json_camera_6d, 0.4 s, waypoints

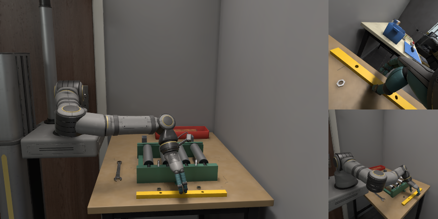R 58 253 872, 20 96 22, 7 21 -97, 38, tips 13 14 105, 20 64 105, 5 65 105. Base. Camera 465, 1 -98 -21
{"arm": {"position": [0.058, 0.253, 0.872], "rotation": [0.978, -0.208, 0.027, 0.072, 0.211, -0.975], "gripper": 0.038, "thumb": [0.013, 0.014, 0.105], "index": [0.020, 0.064, 0.105], "middle": [0.005, 0.065, 0.105]}, "base": [0.000, 0.000, 0.000]}

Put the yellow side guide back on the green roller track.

{"arm": {"position": [0.058, 0.274, 0.877], "rotation": [0.978, -0.206, 0.018, 0.062, 0.211, -0.976], "gripper": 0.038, "thumb": [0.013, 0.013, 0.105], "index": [0.020, 0.064, 0.105], "middle": [0.005, 0.065, 0.106]}, "base": [0.000, 0.000, 0.000]}
